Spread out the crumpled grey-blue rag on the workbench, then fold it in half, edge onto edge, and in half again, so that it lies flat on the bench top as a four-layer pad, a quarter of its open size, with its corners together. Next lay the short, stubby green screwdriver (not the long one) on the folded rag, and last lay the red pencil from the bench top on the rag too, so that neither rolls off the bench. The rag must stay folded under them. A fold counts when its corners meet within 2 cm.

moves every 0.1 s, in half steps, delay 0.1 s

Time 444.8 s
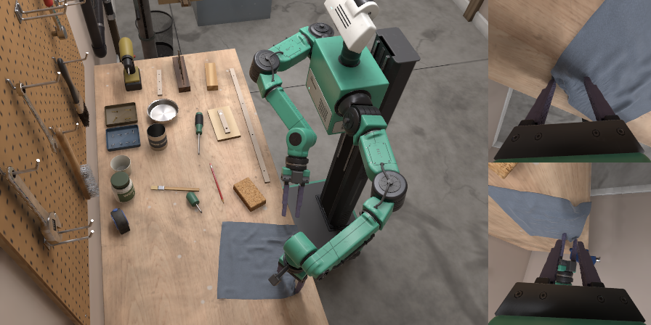C553 R545789417492569428600507496030e525739530 L544813373500600500425500566067e605739410

L513504493500500500512
L513504493501502499500
L514504494
L510504496500504500500
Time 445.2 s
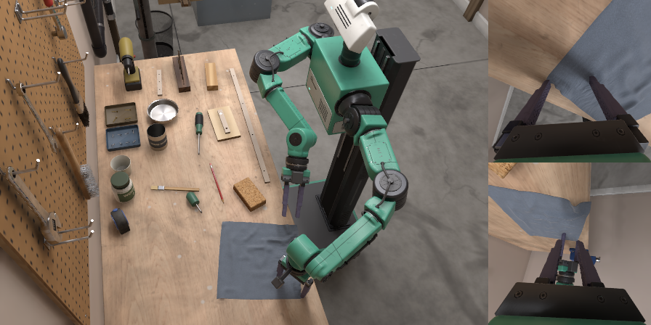C553 R545789417492569428600507496030e525739530 L546813371500600500425500566079e605738410

L507502498
L504490501
L503472503500500500490
L502444504500500500490
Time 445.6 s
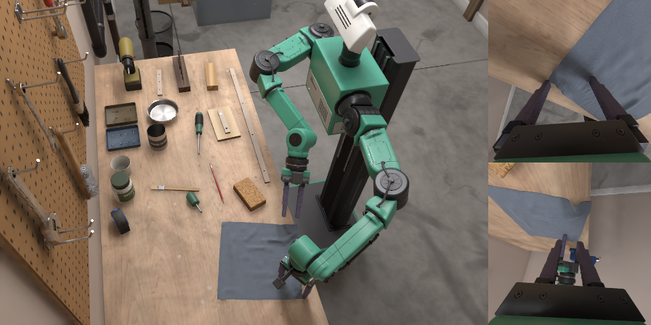C553 R545789417492569428600507496030e525739530 L547811371500600500426500568079e606736410

L503426506500500500466
L503426506
L503438503
L504466501
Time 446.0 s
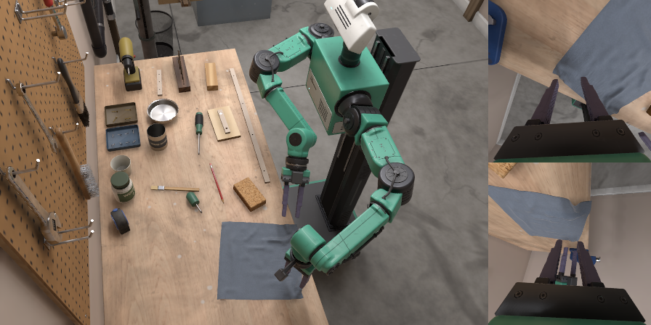C553 R545789417492569428600507496030e525739530 L547797371500600500426500568045e607731410

L503490503
hold
hold
hold
hold
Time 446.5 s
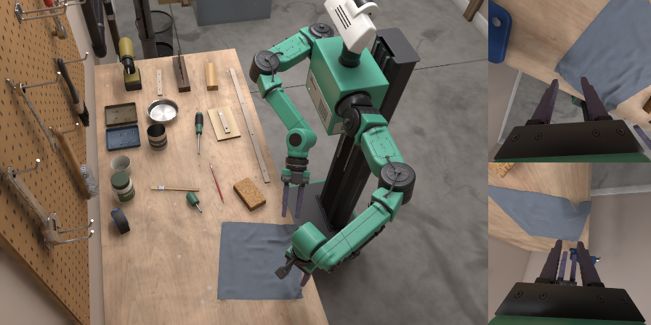C553 R545789417492569428600507496030e525739530 L547795371500600500426500568045e607730410

hold
R476516502501500499500 L483506500500486500496
R446534501503498494497 L465514497500466500489e460610493
R424550499503498491500 L450528494500446500500e434616500
R417554501503498491500 L429530496499436499494
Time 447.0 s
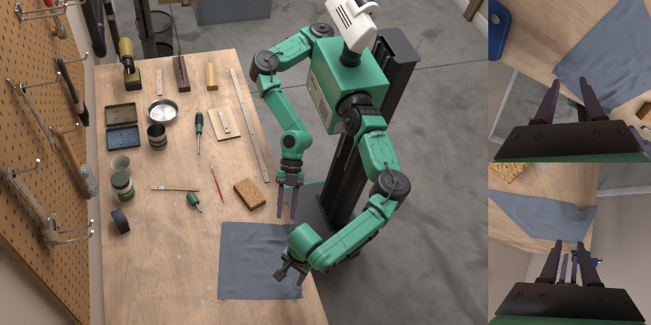C553 R540793417494570429600506497027e524740531 L543796370500600500419499558034e603741409

R431544503503498494500 L425530498499436499500
R456526503501500496500 L432524499497440500500
R482510502501500499500 L452516501497454500500
R499502504 L470508499497472500500
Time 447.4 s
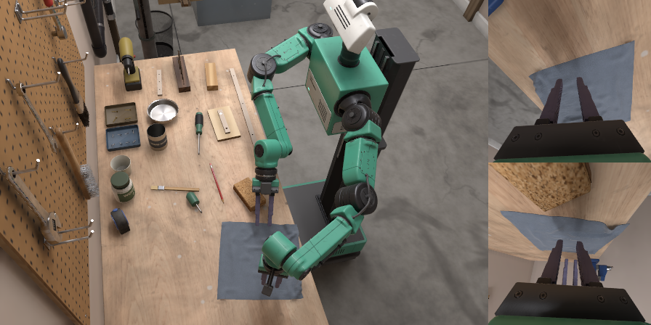C553 R525803416499571430600500498027e524743531 L528803369500600501401500515028e585753412

L487504499497486500500
L499500501499496501497
R500498503 L503498503499500501497
L503496503500500500497
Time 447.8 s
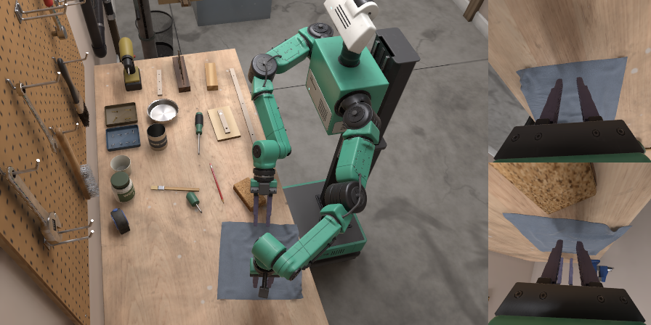C553 R524803416499572430600500498027e524744531 L523805368500600500400500502028e580753413

L500496503500500500497
hold
hold
hold
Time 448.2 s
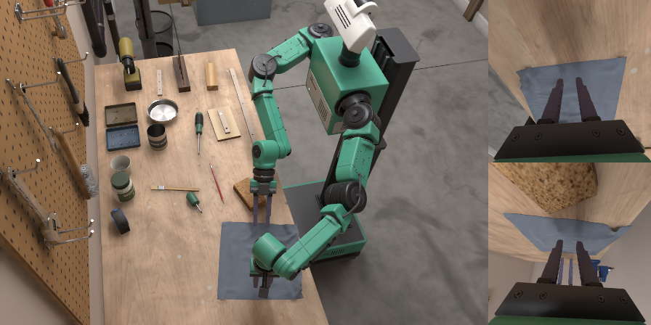C553 R524803416499572430600500498027e524744531 L523805368500600500400500502025e580753413

R503520503 L504520501
R504542504 L504540501
R503540503 L503540503
R503528503 L503530503
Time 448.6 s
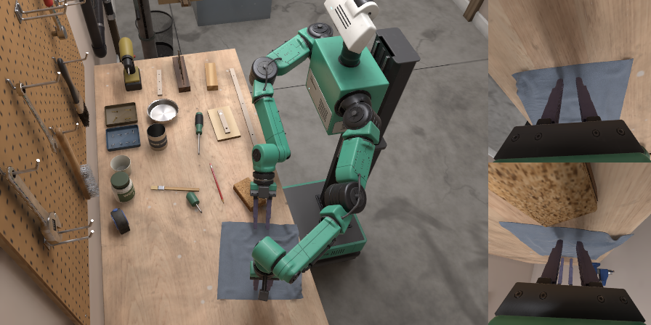C553 R524809416499572430600500498027e525746531 L523810368500600500400500502025e580754414

R503514503 L502514504
R502504504500500500497
R501504501
hold
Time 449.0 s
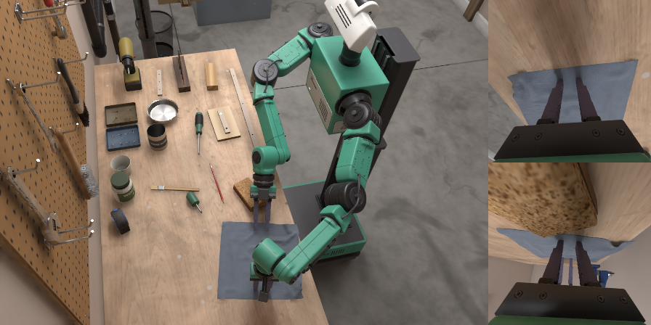C553 R524811416499571430600500498024e526749530 L524812368500600500400500502025e580755414

hold
hold
R501506501503500500490 L501506501500498500490
R500506503503498500490 L501506501500498500490
R499506501500496500494 L501506501500496500490
